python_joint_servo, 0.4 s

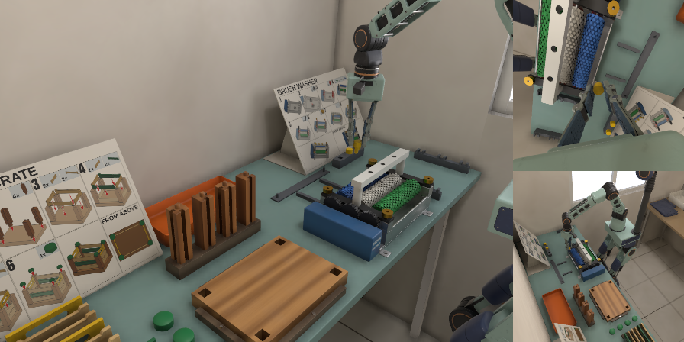R joints -32 31 -40 105 25 52 37, 506 9 186, 1 0 -100, 84 55 1, 22. Torso joints 385. Base. Camera -48 1045 654, 60 -66 -45, -74 -68 0
arm.servo_j([-0.560, 0.547, -0.699, 1.835, 0.440, 0.911, 0.649])
arm.gripper.move(0.022)
torso.move(0.385)
base.move(0.000, 0.000, 0.000)

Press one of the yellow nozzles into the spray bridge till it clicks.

arm.servo_j([-0.826, 0.318, -0.725, 2.001, 0.265, 0.918, 0.788])
arm.gripper.move(0.000)
